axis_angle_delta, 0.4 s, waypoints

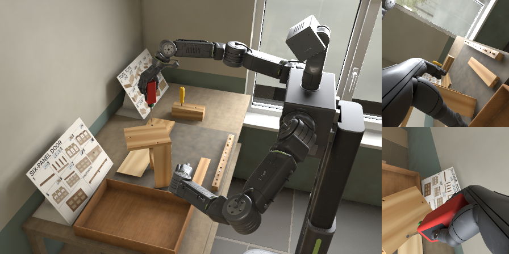R 698 -91 1280, 0 0 -100, 64 77 0, 35, tips 13 16 104, 17 64 105, 3 64 105, -12 62 102, -23 61 92. L 469 167 1056, 33 -34 -88, 11 94 -32, 81, tips 13 11 103, 20 -87 105, 5 -89 105, -8 -33 56, -18 -33 50. Base. Camera 135 1249 2134, 22 -78 -58, -96 -28 2

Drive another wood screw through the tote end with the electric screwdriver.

right position: 0.0 0.0 0.1; gripper: 2.0; thumb: 0.6 4.9 -2.7; index: 0.0 -2.6 -0.8; middle: 0.1 -1.7 -0.6; ring: 0.2 -0.6 -0.2; little: 0.0 0.0 0.0
left position: 2.1 -1.2 -0.1; rotation: -0.19 0.80 0.57 48.1; thumb: 0.0 0.0 0.0; index: 0.0 -0.1 0.0; middle: 0.0 0.0 0.0; ring: 0.0 0.0 0.0; little: 0.0 0.0 0.0
base: 0.0 0.0 0.0
